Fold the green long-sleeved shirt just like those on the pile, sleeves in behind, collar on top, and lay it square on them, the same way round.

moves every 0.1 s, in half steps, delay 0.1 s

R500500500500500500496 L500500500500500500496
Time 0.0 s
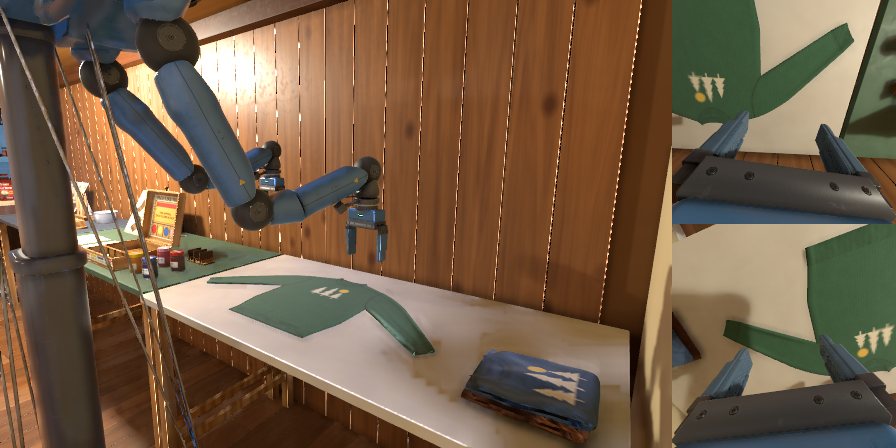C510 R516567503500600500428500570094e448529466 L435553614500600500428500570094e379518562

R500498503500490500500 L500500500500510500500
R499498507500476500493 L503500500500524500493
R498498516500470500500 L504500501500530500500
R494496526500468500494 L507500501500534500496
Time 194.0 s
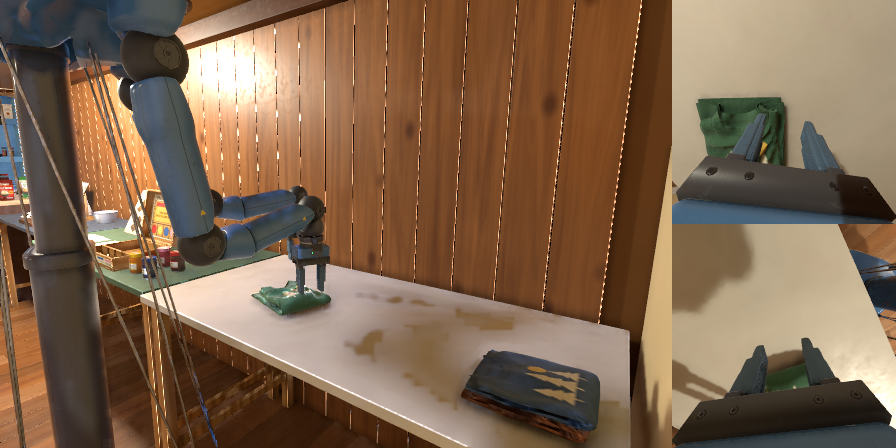C510 R478594507498600501409499459052e424545449 L461594594500600500591500541050e393537551

R484506513502528501500 L515506471499528497500
R483506514501530503500 L517506466501528498503
R482508516501530503500 L518506464500530500500
R481508518504528502500 L518506462500530500500
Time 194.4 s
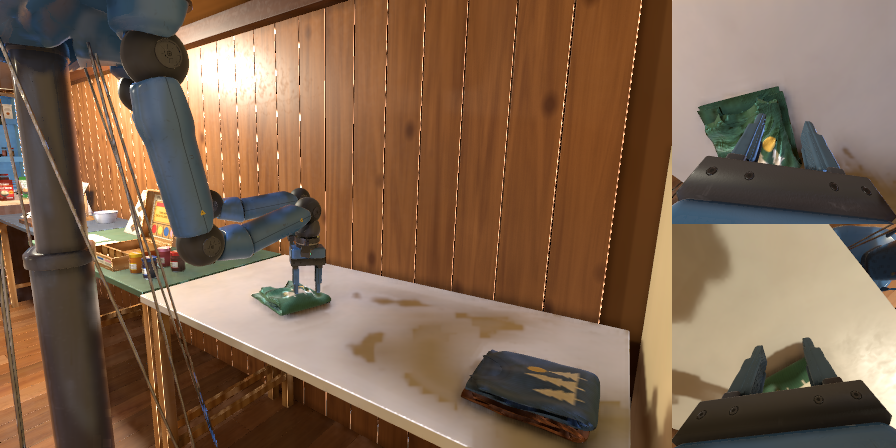C510 R475595510498600502402498478052e424545449 L464595589501600500598499522050e394537549

R481508518504528502500 L522508459501528498500
R481508520501528503500 L521508457499528497500
R478508521501528503500 L521508457498528499500
R478508521501528503500 L521508457500528500500
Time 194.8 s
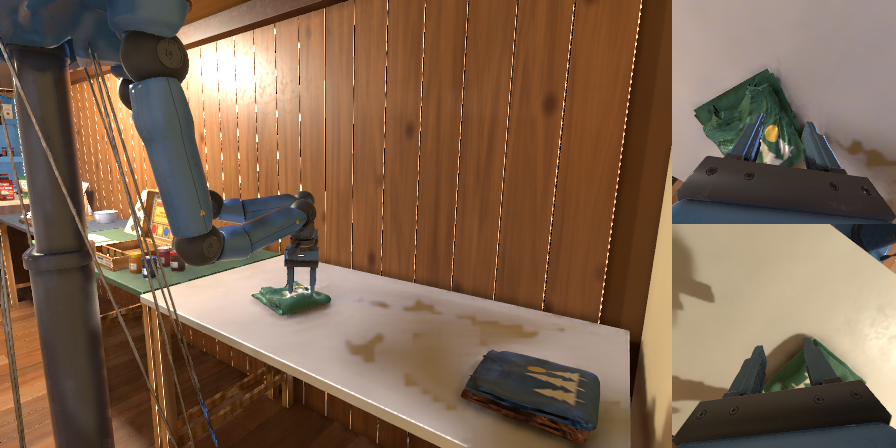C510 R470597514497600504400497503052e423545449 L469597579501600499600499496053e395537546

R478510521501530503500 L522508455500528500500
R478510521502530501503 L522508455498530499500
R479508519502528501500 L523508458499530497500
R479508519503528503500 L521508457501528498500
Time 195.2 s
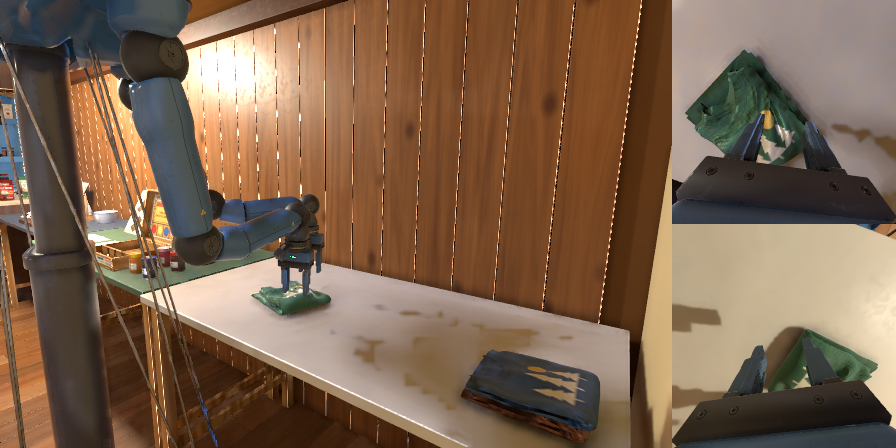C510 R465599519497600506403495526052e422545450 L474599569501600499597499474053e397537543

R481508520503528503500 L520508459500528500500
R481508518501528503500 L519508460500528500500
R481506518501528503500 L518508462499528497500
R484506517502528501500 L517508466499530497503
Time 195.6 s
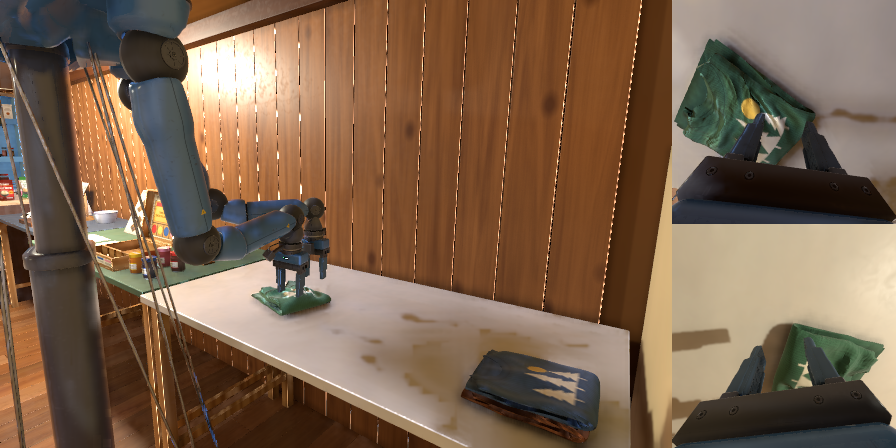C510 R461601523496600508411493546055e421545450 L478601560501600499589498454053e400536540

R485506515502530501500 L515504471500530500500
R486506512501530503500 L514504473500528500500
R489504510501528503500 L511504479500528500500
R492502509503528503500 L508504482498528499500
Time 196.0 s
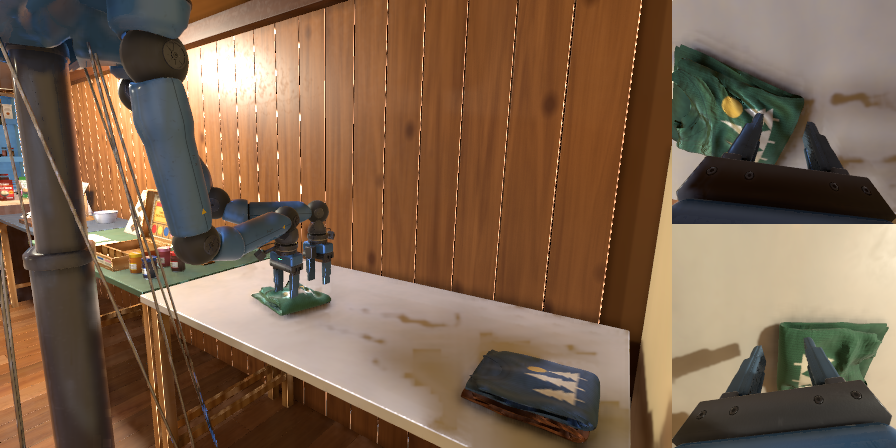C510 R457603526497600509424491565055e421545451 L482603553502600498576497435056e403535538

R495502507504528502500 L506502487499528497500
R497502503502526501500 L503500493501528498500
R497500501500516500500 L502500496500516500500
hold
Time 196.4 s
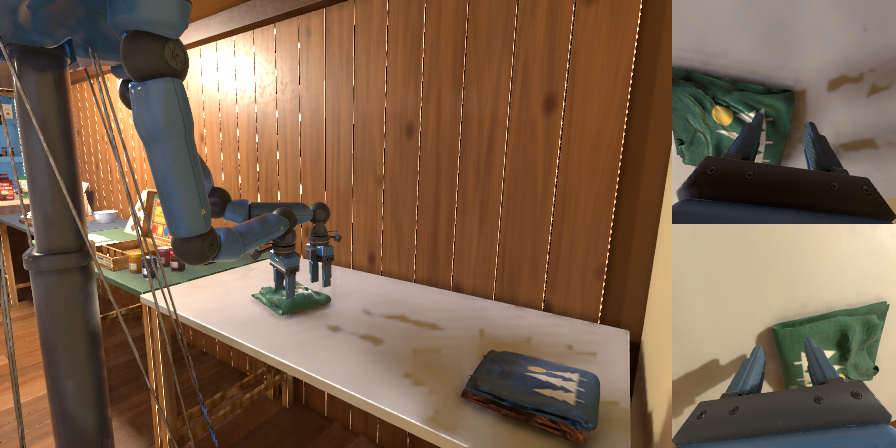C510 R456603528498599512440489579055e420545450 L483603550502600498560497420056e404534537

L500500500500500500500
hold
hold
R500502500 L500502500
R500506500499500502500 L500506500
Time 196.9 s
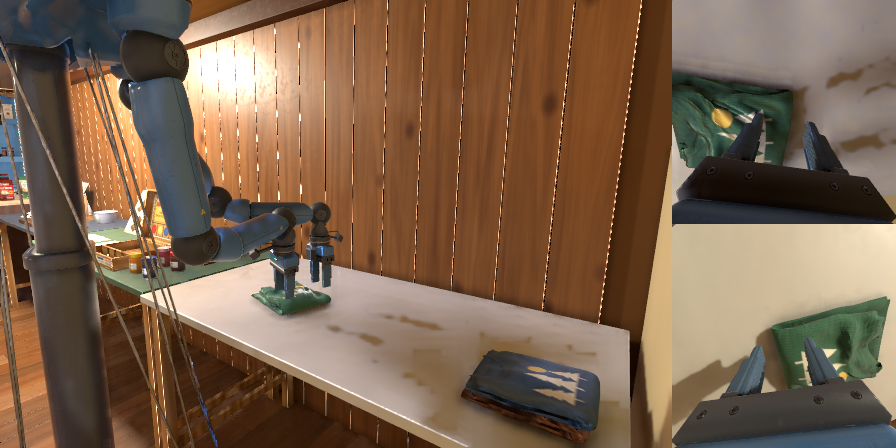C510 R456603528498599511442490580055e420546450 L483603550502600497558497419056e404534537

R503512499 L500512500
R504518500 L502516501502500501500
R504522500 L504522502
R504524500 L504524500
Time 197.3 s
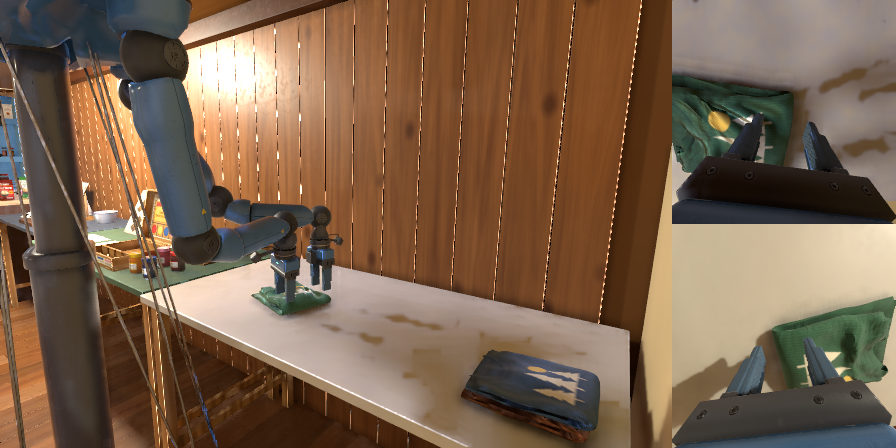C510 R457607528497599511442489581055e421545451 L484606550501600498558498419056e405533537

R504526500 L504526500
R504526500 L504526502502500501500
R504526500 L504526502
R504526500499500502500 L504526500
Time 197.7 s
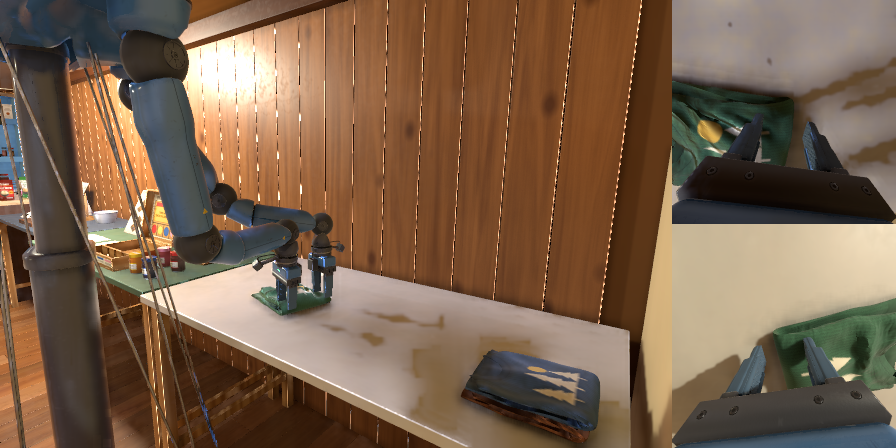C510 R458613528497599511442489581055e421545452 L485613550501600499558499419056e408532538

R504524500 L504522500
R503520499 L502518501502500501500
R502512501 L502512501
R502508501 L500508500
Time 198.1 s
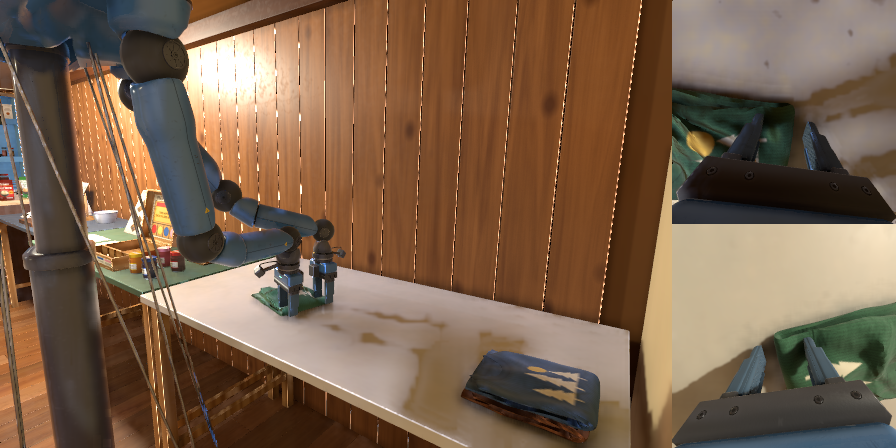C510 R459617528496599511442489581055e422545453 L485617550500600500558500419056e412529538

L500504500
hold
R500502500
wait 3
L500504500
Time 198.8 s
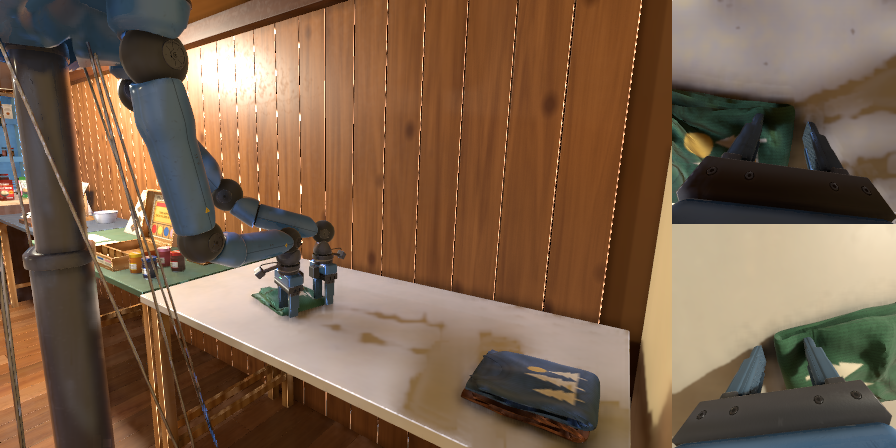C510 R459618528496599511442489581055e422545453 L485618550500600500558500419056e412528538

hold
hold
R500502500498500499496 L500504500500500500494
hold
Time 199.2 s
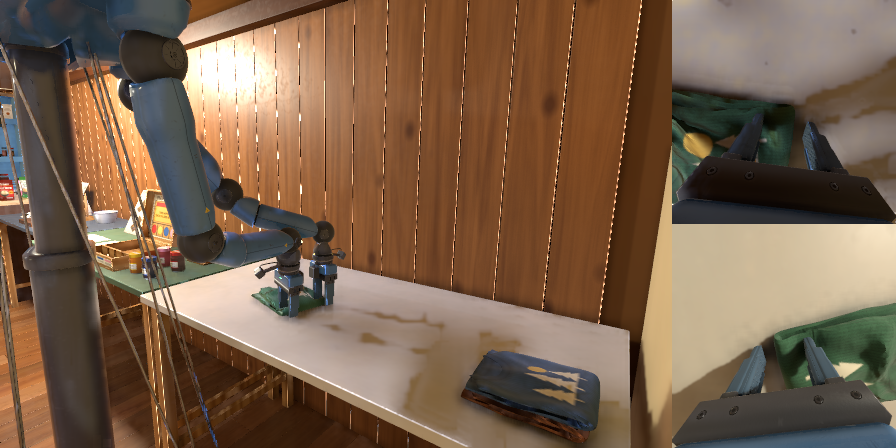C510 R459618528496599511442489581055e422545453 L485618550500600500558500419056e413528538

hold
R501504498 L500504500
R501504498500500500494 L500504500500500500494
R500502500 L500504500
